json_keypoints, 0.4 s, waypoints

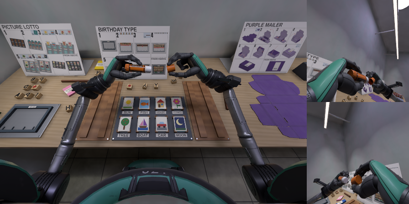R 459 -69 244, -8 97 -21, 68 21 70, 20, tips 15 28 124, 24 63 126, 6 63 125, -10 42 56, -22 41 51. L 454 58 244, -4 -99 -9, -74 9 -67, 18, tips 16 -31 124, 24 -65 125, 7 -63 125, -10 -43 55, -22 -42 50. Base. Head 0 48. Camera 127 0 493, 57 0 -82, 0 -100 0
{"right": {"points": [468.2, -185.8, 269.8, 445.4, -73.0, 230.3, 472.3, -64.8, 258.1], "thumb": [14.7, 28.4, 124.2], "index": [23.9, 63.2, 125.8], "middle": [6.1, 62.6, 124.6], "ring": [-10.0, 42.4, 56.1], "little": [-21.8, 41.4, 51.2]}, "left": {"points": [459.2, 177.4, 255.3, 439.9, 59.8, 231.5, 468.2, 56.2, 257.1], "thumb": [16.1, -30.6, 124.3], "index": [24.3, -65.1, 125.0], "middle": [7.1, -62.8, 125.3], "ring": [-9.9, -43.2, 55.5], "little": [-21.8, -42.0, 50.4]}, "base": [0.0, 0.0, 0.000], "head": [0.001, 0.846]}

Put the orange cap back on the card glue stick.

{"right": {"points": [456.2, -158.9, 250.7, 447.6, -39.0, 240.1, 466.0, -38.8, 256.3], "thumb": [16.7, 47.0, 118.3], "index": [22.0, 52.3, 122.6], "middle": [5.9, 55.7, 121.7], "ring": [-10.1, 42.7, 56.0], "little": [-21.0, 40.4, 52.5]}, "left": {"points": [454.5, 166.0, 243.8, 445.2, 46.0, 236.9, 463.0, 46.0, 251.8], "thumb": [19.6, -56.7, 114.3], "index": [21.3, -48.1, 119.0], "middle": [6.6, -52.7, 121.2], "ring": [-10.3, -42.8, 55.7], "little": [-21.2, -41.2, 52.0]}, "base": [0.2, -0.1, 0.000], "head": [0.001, 0.844]}
